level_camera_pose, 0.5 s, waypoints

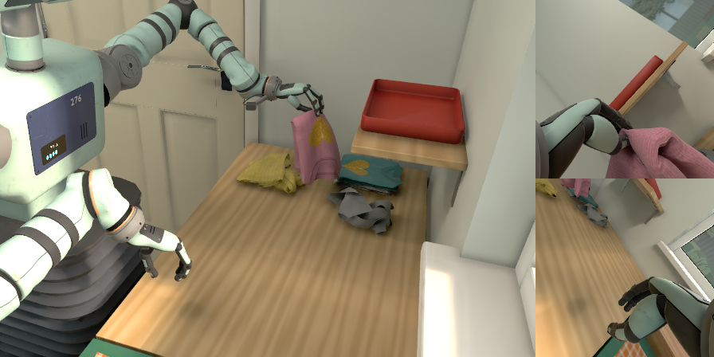R -170 571 607, 0 100 -1, 100 0 4, 30, tips 13 18 104, 18 61 105, 3 61 105. L 135 454 1078, 67 71 -22, -68 70 22, 0, tips 8 -38 102, 18 -44 105, 1 -48 106. Base. Camera 723, 1 52 86, 100 -2 0
R458643402500600499600500504030t500500500i500500500m500500500 L534613520567571478432570522000t500500500i500500500m500500500 B500500500

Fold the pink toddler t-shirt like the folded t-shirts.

R457643402500600500600500504030i500499500 Lt508477488i498517491m502511494
